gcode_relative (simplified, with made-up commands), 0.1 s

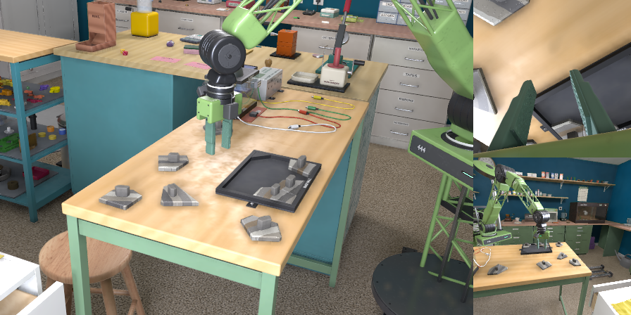R 908 16 67, -1 0 -100, -88 -47 0, 46. Base. Camera 1306 1069 554, -36 -84 -41, -93 37 6

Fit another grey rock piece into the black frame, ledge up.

G91 G1 X14.3 Y-13.5 Z-1.0 A-0.1 B-0.1 C7.9 S45.8
